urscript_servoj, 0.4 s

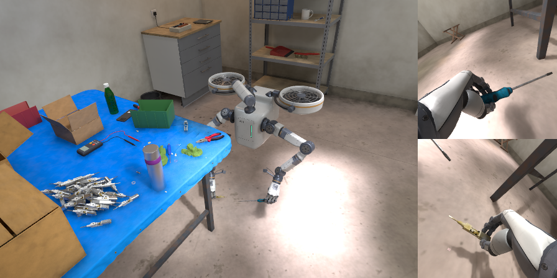R joints 44 39 -101 81 4 -23 70, 401 -108 76, 0 2 -100, 85 52 1, 14, tips 15 31 124, 24 61 125, 6 61 125, -10 42 56, -22 42 51. L joints 13 79 -83 115 -42 -44 147, 302 288 168, 23 -24 -94, -93 -35 -14, 21, tips 15 -27 124, 21 -63 125, 4 -63 126, -12 -59 122, -27 -60 109. Torso joints 9. Camera 1585 867 1658, -64 -52 -56, -59 80 -8
servoj([0.7721, 0.6728, -1.7568, 1.4205, 0.0779, -0.3975, 1.2222]) # right
rq_move(217) # right
set_thumb([0.015, 0.031, 0.124]) # right
set_index([0.024, 0.061, 0.125]) # right
set_middle([0.006, 0.061, 0.125]) # right
set_ring([-0.010, 0.042, 0.056]) # right
set_little([-0.022, 0.042, 0.051]) # right
servoj([0.2297, 1.3847, -1.4516, 2.0072, -0.7303, -0.7760, 2.5594]) # left
rq_move(199) # left
set_thumb([0.015, -0.027, 0.124]) # left
set_index([0.021, -0.063, 0.125]) # left
set_middle([0.004, -0.063, 0.126]) # left
set_ring([-0.012, -0.059, 0.122]) # left
set_little([-0.027, -0.060, 0.109]) # left
set_torso([0.009])

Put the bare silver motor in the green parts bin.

servoj([0.8302, 0.9392, -1.7550, 1.7731, 0.0991, -0.5436, 1.2906]) # right
rq_move(255) # right
set_thumb([0.016, 0.042, 0.121]) # right
set_index([0.023, 0.055, 0.124]) # right
set_middle([0.006, 0.056, 0.123]) # right
set_ring([-0.011, 0.043, 0.056]) # right
set_little([-0.021, 0.041, 0.051]) # right
servoj([0.2296, 1.3869, -1.4513, 2.0095, -0.7308, -0.7757, 2.5605]) # left
rq_move(238) # left
set_thumb([0.018, -0.051, 0.116]) # left
set_index([0.020, -0.047, 0.119]) # left
set_middle([0.004, -0.059, 0.124]) # left
set_ring([-0.012, -0.056, 0.121]) # left
